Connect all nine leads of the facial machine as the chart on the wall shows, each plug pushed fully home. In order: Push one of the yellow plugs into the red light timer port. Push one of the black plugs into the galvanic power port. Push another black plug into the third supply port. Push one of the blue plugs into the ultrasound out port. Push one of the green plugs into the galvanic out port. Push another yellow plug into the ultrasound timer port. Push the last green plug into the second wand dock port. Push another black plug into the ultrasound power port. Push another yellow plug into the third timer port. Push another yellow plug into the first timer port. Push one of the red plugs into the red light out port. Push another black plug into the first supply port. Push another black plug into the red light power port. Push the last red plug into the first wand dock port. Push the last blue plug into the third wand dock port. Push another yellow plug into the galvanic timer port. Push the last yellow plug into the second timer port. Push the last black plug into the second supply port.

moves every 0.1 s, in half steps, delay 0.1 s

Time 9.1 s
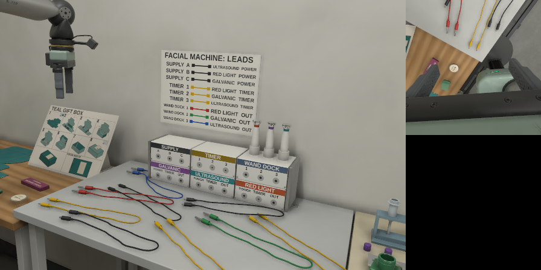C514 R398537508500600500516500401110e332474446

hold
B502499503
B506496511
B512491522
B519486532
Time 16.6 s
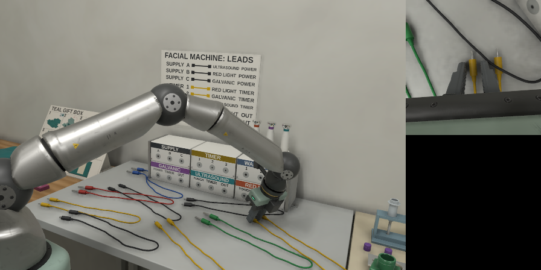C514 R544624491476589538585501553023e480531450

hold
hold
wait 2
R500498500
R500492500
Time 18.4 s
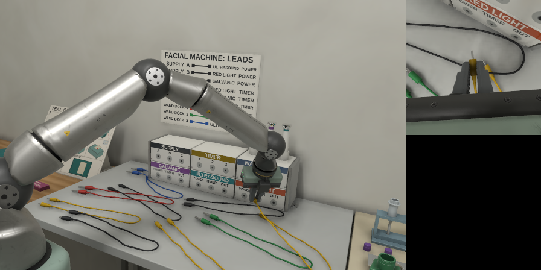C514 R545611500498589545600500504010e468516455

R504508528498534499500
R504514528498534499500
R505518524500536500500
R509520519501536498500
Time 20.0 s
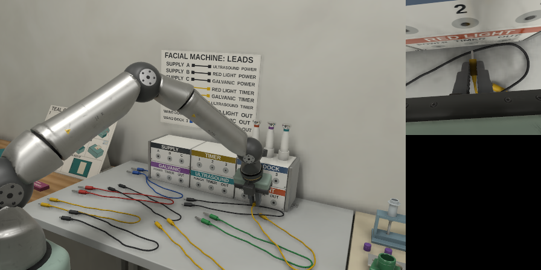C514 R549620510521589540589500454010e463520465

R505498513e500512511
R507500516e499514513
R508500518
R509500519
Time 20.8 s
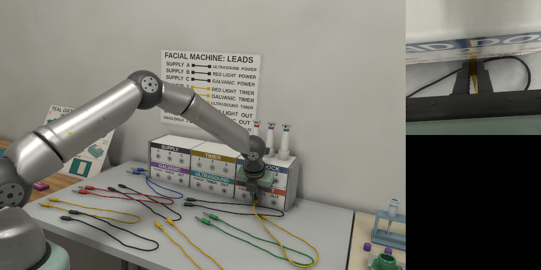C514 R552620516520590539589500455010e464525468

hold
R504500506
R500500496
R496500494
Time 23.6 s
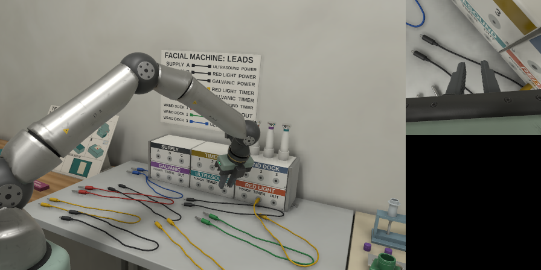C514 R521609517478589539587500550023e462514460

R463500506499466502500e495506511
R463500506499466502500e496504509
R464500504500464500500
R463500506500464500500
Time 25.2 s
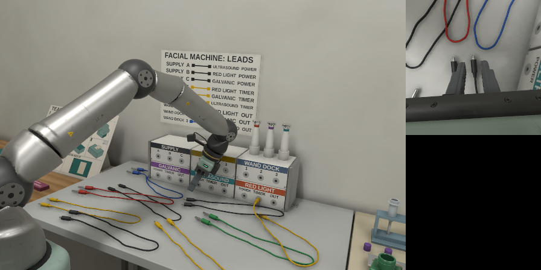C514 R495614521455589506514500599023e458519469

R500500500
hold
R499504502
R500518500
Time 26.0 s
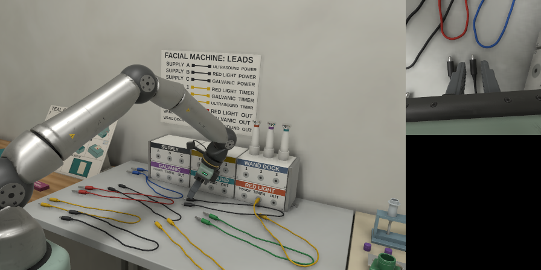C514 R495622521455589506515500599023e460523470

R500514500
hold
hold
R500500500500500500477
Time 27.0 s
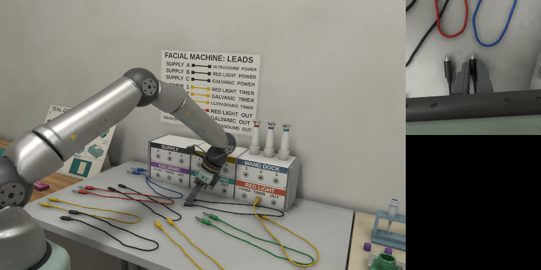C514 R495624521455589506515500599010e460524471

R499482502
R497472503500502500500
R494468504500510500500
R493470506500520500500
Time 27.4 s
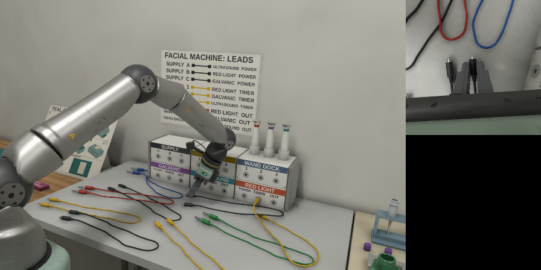C514 R494620522455589507516500599010e459522470

R487470512500528500500
R480472518502534501500e472466495
R475478520500536500500e469466496
R473484524500536500500e470468494
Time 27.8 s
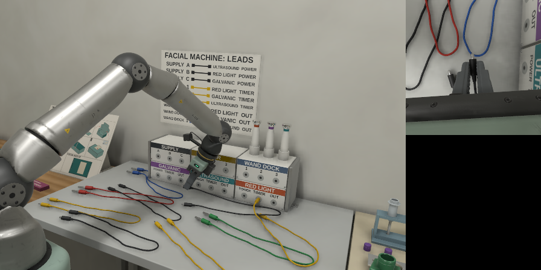C514 R491613525458589518538500592010e455515468

R470488525500536500500
R470492525500536500500
R470494525500536500500
R470496525500536500500
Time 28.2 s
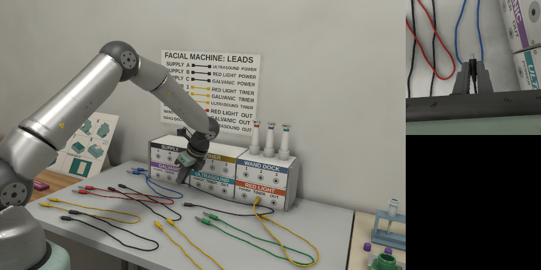C514 R483611531466589530565500576010e446507467

R469498524500536500500
R469500522500536500500
R471500523500536500500
R471500523500536500500
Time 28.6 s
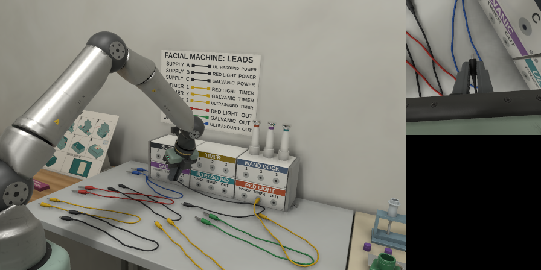C514 R477611536475589538584500555010e439502466

R471500523500536500500
R471500523500536500500
R469500522500534500500e458486507
R471498523501536498500
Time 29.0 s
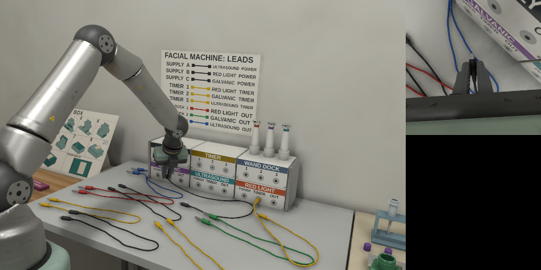C514 R470611541486589543595500530010e431499467

R471500523501536498500
R471502523500536500500
R471502523500536500500
R471504523500536500500
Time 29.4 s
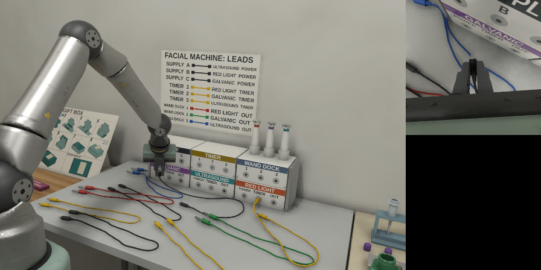C514 R464611546499589546600500502010e422497469

R473506524500536500500
R476508522500536500500
R478512523500536500500
R481518525500534500500
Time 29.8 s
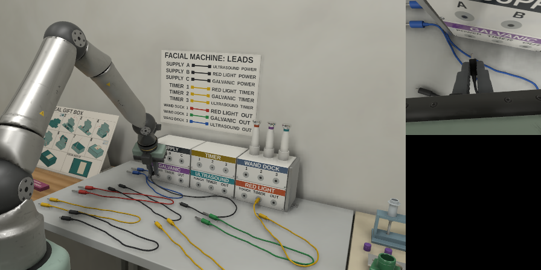C514 R458613552511589544597500474010e411499474

R489522521500532500500
R498522516500526500500
R501522513501516498500
R504522512500508500500
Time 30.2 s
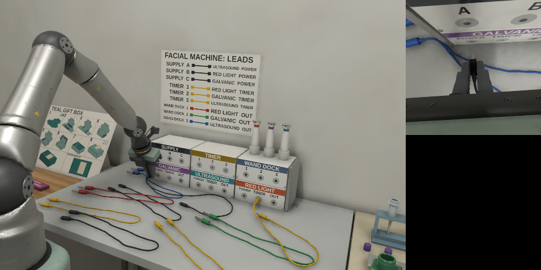C514 R457618556520589541590500456010e402505480

R504514506500504500500
hold
hold
hold
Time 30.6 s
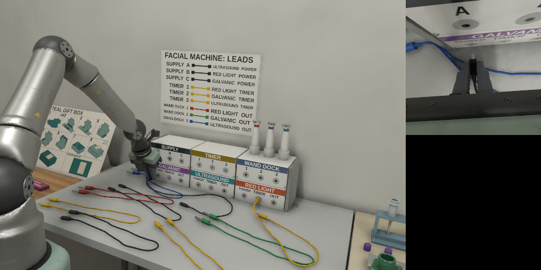C514 R457620556521589541589500455010e402506481

R502500505
R504500510497500501500
R505502513
R507500516
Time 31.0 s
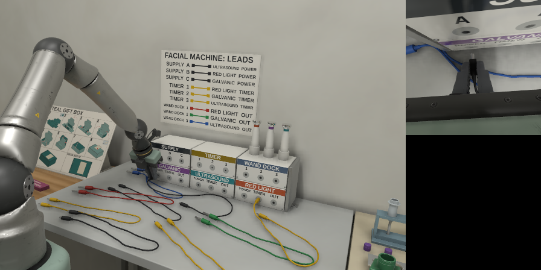C514 R458620558520590540589500455010e402508482

R509500515
R507500514e496512509
R507500514e496512509
R510500517e498514510
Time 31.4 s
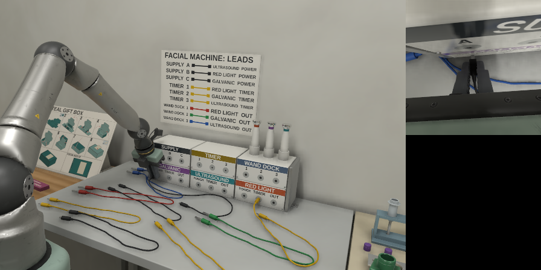C514 R459620561520590539589500455010e401511485

R511500520
R511500522
R509500519
R510500517
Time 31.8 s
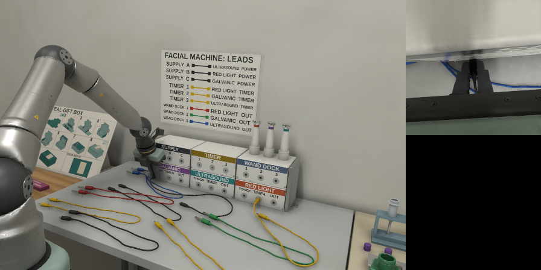C514 R460620562519591537589500455010e400513486

R505500509
R501500498
R500500496505500498500
hold
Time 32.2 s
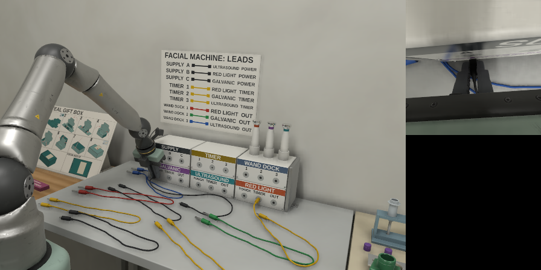C514 R460620562520589540589500455010e402511485

hold
R499500497498500499513
R500500500
R500498500500500500500
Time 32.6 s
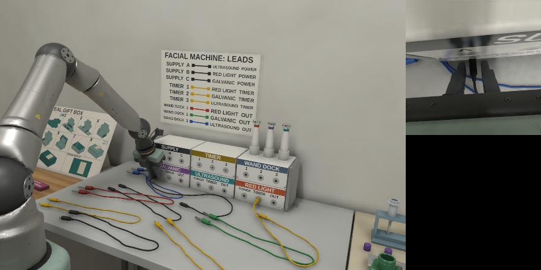C514 R460620562520589540589500455023e401511485

R499496497
R497482490
R495468485500498500500
R498462478499488502500
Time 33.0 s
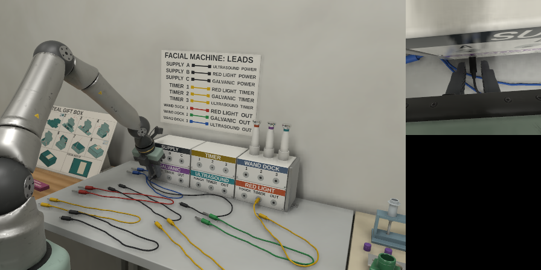C514 R459616560520589540590500456023e401508483

R503468471497476501500
R513474462497468501500
R519480458497464501500
R527488455497464501500e552478469
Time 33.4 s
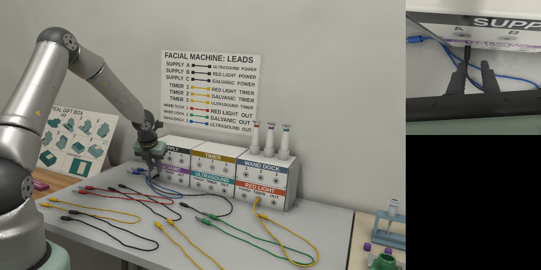C514 R461610553512590542596500473023e407501476

R527494455495464502500e547486476
R529496456496464500500e548488477
R532498455496464500500e548492479
R530500454497462501500e544496481
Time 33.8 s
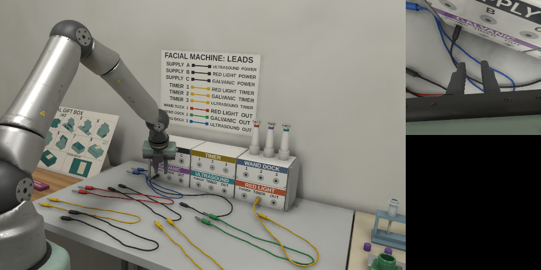C514 R468609542498591541600500504023e421497469

R532500455497462501500
R532502455496464500500
R532502455496464498500
R532500455496464498500
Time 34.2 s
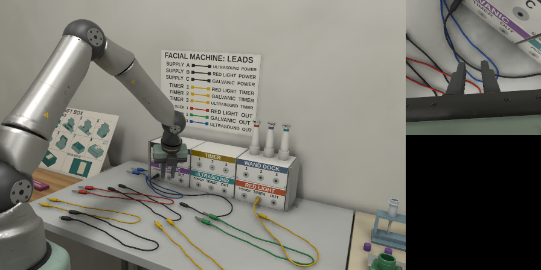C514 R474609533488592537596500529023e428497466

R532500453496464498500
R532502453496464500500
R532502455498464499500
R532504455498464499500
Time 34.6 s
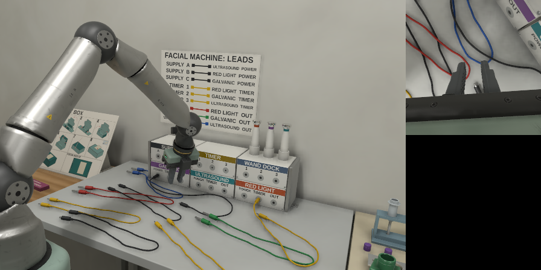C514 R482609523480593530584500555023e436498463

R532506455496464498500
R529510460496468498500
R522514468498474499500
R515518478501484498500
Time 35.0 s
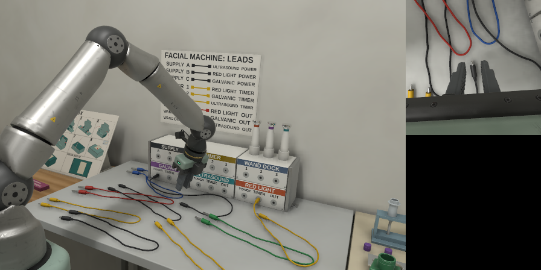C514 R489611512473594522565501576023e444501462

R510522487500492500500e510512508
R505514493
hold
R500500500
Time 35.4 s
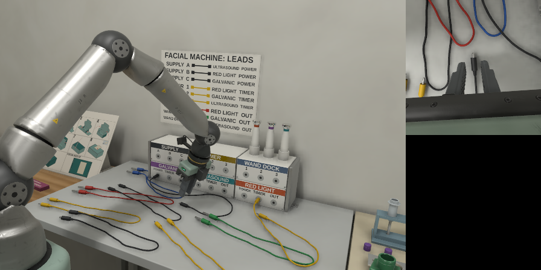C514 R490614511472594521562501578023e445502463

hold
hold
hold
R500518500501500498500
R501536498
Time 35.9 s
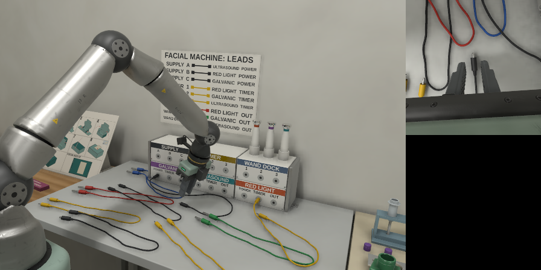C514 R490615511473594521562500578023e445502463

R501542498
R500538500
R500526500
R500514500
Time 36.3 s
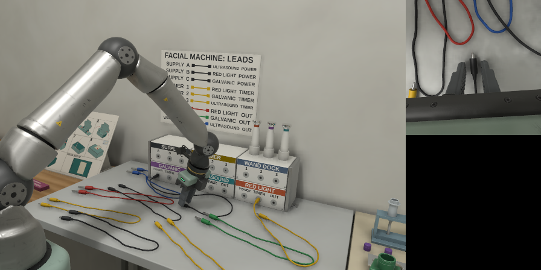C514 R490623510473594521562500578023e448506465

R500506500
hold
hold
R500500500500500500477
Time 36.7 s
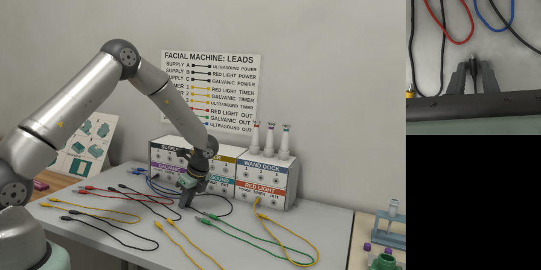C514 R490625510473594521562500578023e449507465

hold
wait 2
R500498500
hold
R500494500
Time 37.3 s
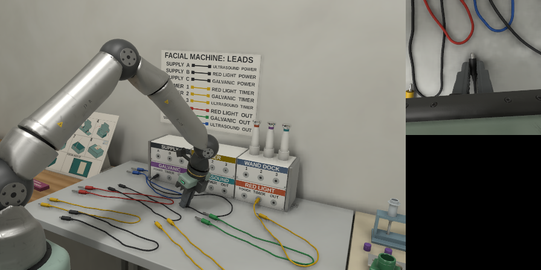C514 R490624510473594521562500578010e449507465

R499482502
R498472504
R498468506500510500500
R497468507500522500500
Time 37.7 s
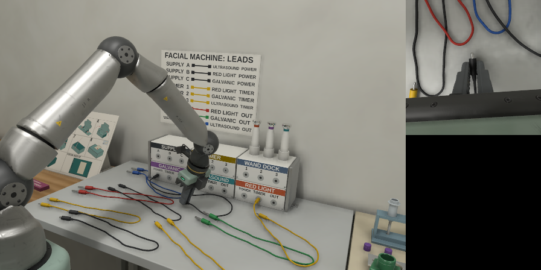C514 R490621511473594521562500578010e448505464

R497468514500530500500
R494468519500534500500
R490470524500536500500e463480500
R489472526501536498500
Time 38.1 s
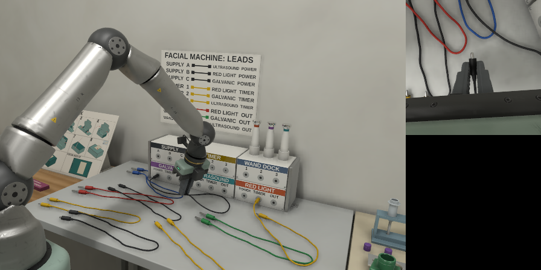C514 R489614514478594526578500563010e443500462

R488476530501536498500
R488478530500538500500
R488480530500538500500
R488482530500536500500
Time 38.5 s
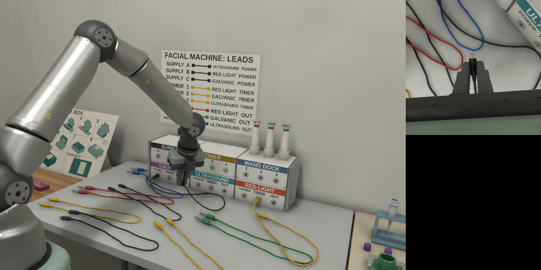C514 R486608520487594532592499538010e435497463

R487482531500536500500
R487484531500536500500
R485484531503536499500
R487486531503538499500
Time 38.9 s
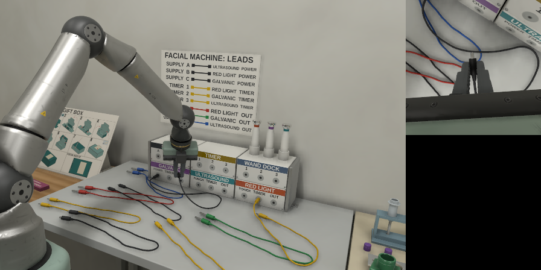C514 R483604528498594534600499508010e425494464

R489486532500538500500
R488488534500536500500e455508525
R488488534500536500500
R490490535500536500500
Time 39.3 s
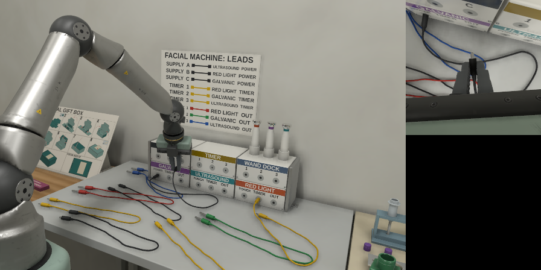C514 R480601535508594534598499479010e416496469

R496494531500532500500
R498498527501526498500
R503502525501518498500
R506508522500510500500
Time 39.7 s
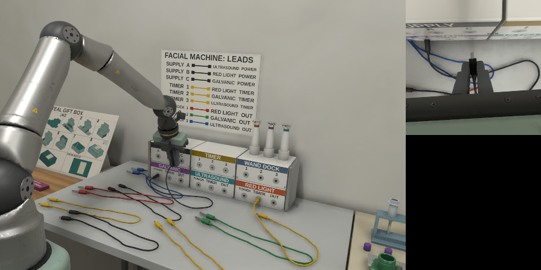C514 R479600542516594531591499458010e410499474

R505508513
hold
hold
R503498508
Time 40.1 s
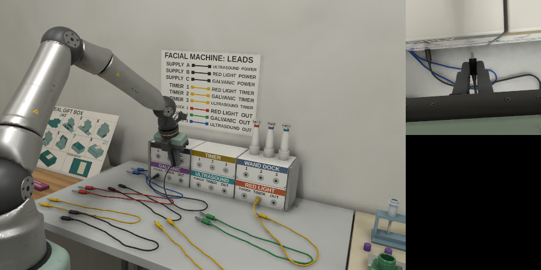C514 R480601544516594531589499455010e410501476

R507498516499502502500
R508500516
R507500514
R505500513
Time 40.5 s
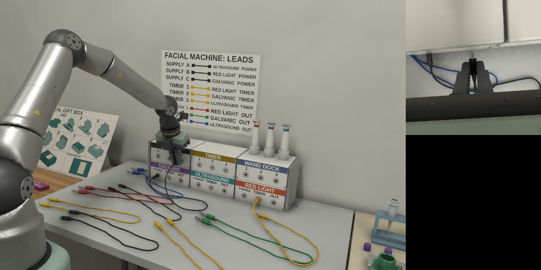C514 R482601547516594530589500454010e411503478

R507500516
R508500516
R508502518
R511500522
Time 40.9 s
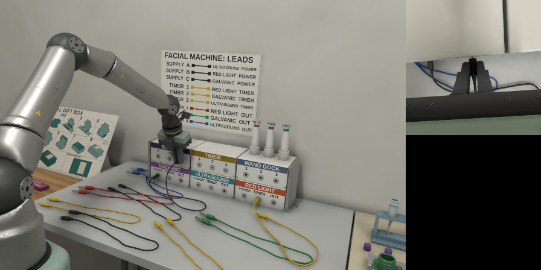C514 R482600549515594530589500454010e412505479

R512500522
R511500522
R509500519
R505500509
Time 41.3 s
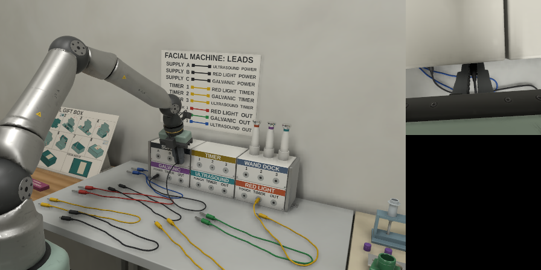C514 R483601550514595528589500455010e413506481

R500500500
R497500497505500498500
hold
hold
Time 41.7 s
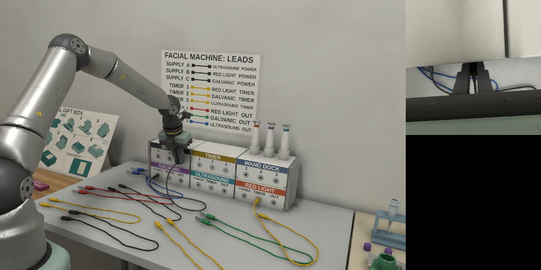C514 R483601550516594531589500455010e413505479

R499498497499500502513
R500498500
R500496500
R499494497
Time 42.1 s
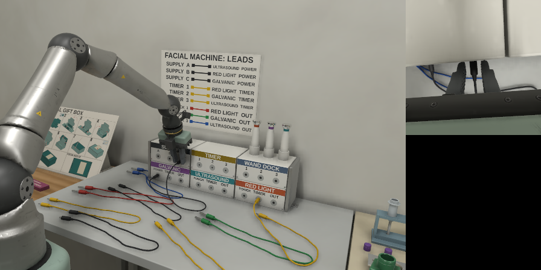C514 R483600550515594531589500455023e413505479

R497480492
R493468484498498499500
R483462467496488500500e485472474
R472464452492478503500
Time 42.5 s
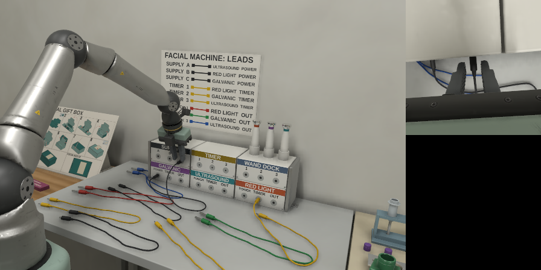C514 R482595547515594530590500456023e411500475

R463474433490472504500
R457486420487470505500
R452494417485468505500
R448502422486466503500
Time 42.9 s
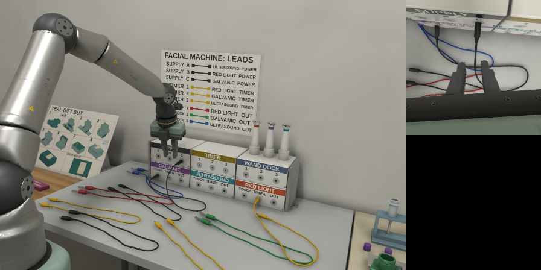C514 R474590534507596526596500474023e410493466

R435510437487466501500
R428514453487470501500e475482470
R452512476491482501500
hold
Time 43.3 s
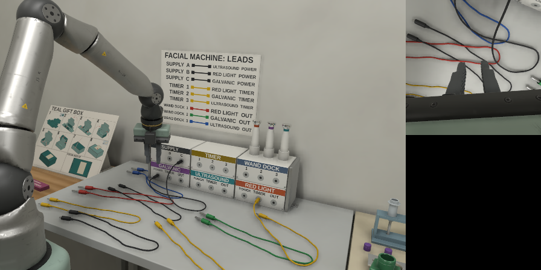C514 R461592520501599517600500498023e406486456

hold
hold
B499501500
B499509500
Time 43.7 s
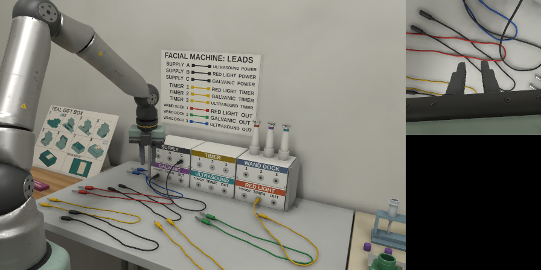C514 R459593519500599516600500501023e405486455

R500500500500498500500 B499522500
B497530500
B497526500
R501498498 B498513500
